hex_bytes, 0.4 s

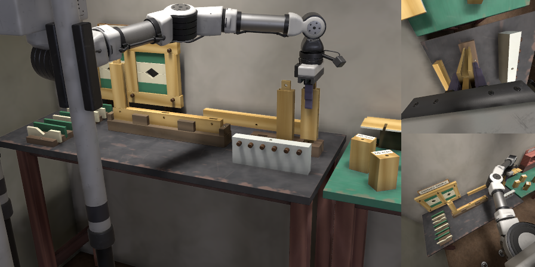R 297 473 1397, 1 100 0, -45 0 -90, 22. Base. Camera 630, -2 37 93, 100 4 0

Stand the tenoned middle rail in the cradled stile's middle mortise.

74D979567800800800FF3800800800
